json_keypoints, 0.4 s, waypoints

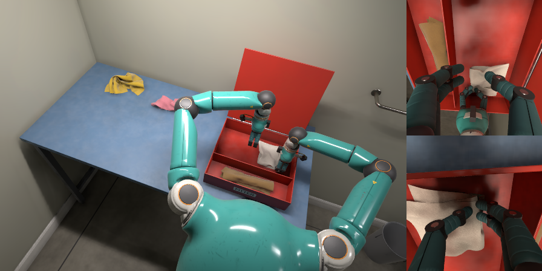R 482 -90 34, -3 0 -100, -100 1 3, 5, tips 0 -11 145, 12 11 146, -12 10 146. L 485 66 164, -4 -6 -100, 100 -2 -4, 35, tips 0 27 145, 12 -25 147, -12 -25 146. Base. Camera -242 120 1053, 59 15 -79, 33 -94 7
{"right": {"points": [485.0, -89.9, 154.2, 494.0, -90.1, 33.9, 469.4, -89.9, 34.6], "thumb": [0.0, -11.2, 144.9], "index": [11.5, 10.5, 146.4], "middle": [-11.5, 10.5, 145.9]}, "left": {"points": [489.1, 72.7, 283.7, 512.1, 65.4, 163.0, 457.4, 66.3, 164.9], "thumb": [0.0, 26.7, 145.2], "index": [11.5, -25.1, 146.7], "middle": [-11.5, -25.1, 146.3]}, "base": [0.0, 0.0, 0.000]}

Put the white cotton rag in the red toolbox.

{"right": {"points": [484.3, -90.4, 151.0, 497.2, -90.6, 30.6, 464.9, -90.4, 31.5], "thumb": [0.0, -17.0, 146.3], "index": [11.5, 14.8, 146.7], "middle": [-11.5, 15.7, 147.3]}, "left": {"points": [489.0, 72.6, 283.7, 512.2, 65.3, 163.0, 457.1, 66.3, 165.0], "thumb": [0.0, 27.1, 145.5], "index": [11.5, -25.0, 146.5], "middle": [-11.5, -25.8, 146.9]}, "base": [0.0, 0.2, 0.000]}
